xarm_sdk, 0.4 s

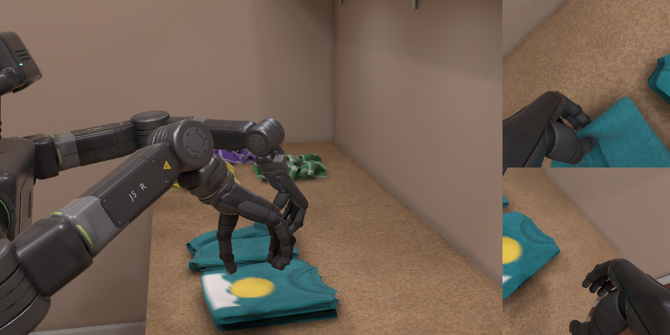R 484 -329 183, 0 0 -100, 98 18 0, 52, tips 15 13 124, 21 80 125, 4 80 125, -13 81 122, -27 83 110. L 635 107 48, -37 0 -93, -93 1 37, 4, tips 13 -38 123, 21 -57 125, 4 -58 125, -13 -52 122, -28 -53 109. Base. Camera 318 -1195 576, 19 95 -27, 98 -20 -4
right.set_servo_cartesian([484.4, -328.9, 183.1, 179.9, -0.3, 100.1])
right.set_gripper_position(459)
right.move_thumb(14.9, 13.4, 124.2)
right.move_index(21.0, 80.3, 125.2)
right.move_middle(3.8, 80.2, 125.2)
right.move_ring(-12.5, 80.7, 121.8)
right.move_little(-27.4, 83.0, 109.7)
left.set_servo_cartesian([634.9, 107.2, 48.4, 158.4, -0.1, -90.3])
left.set_gripper_position(38)
left.move_thumb(12.7, -38.3, 123.5)
left.move_index(20.8, -56.9, 125.3)
left.move_middle(4.1, -58.2, 125.4)
left.move_ring(-12.8, -52.3, 122.4)
left.move_little(-27.6, -52.6, 109.3)
base.move(0.0, 0.0, 0.0)

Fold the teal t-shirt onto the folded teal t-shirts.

right.set_servo_cartesian([484.7, -328.9, 183.0, 179.9, -0.4, 100.1])
right.set_gripper_position(457)
right.move_thumb(14.6, 13.5, 124.2)
right.move_index(20.9, 80.5, 125.2)
right.move_middle(3.8, 80.3, 125.2)
right.move_ring(-12.5, 80.9, 121.8)
right.move_little(-27.3, 83.0, 109.7)
left.set_servo_cartesian([644.3, 106.9, 28.2, 159.0, -0.1, -90.3])
left.set_gripper_position(0)
left.move_thumb(15.3, -38.2, 123.5)
left.move_index(21.0, -57.4, 124.9)
left.move_middle(4.0, -58.7, 125.0)
left.move_ring(-12.8, -58.3, 121.3)
left.move_little(-27.6, -59.8, 109.3)
base.move(0.0, -0.1, 0.0)
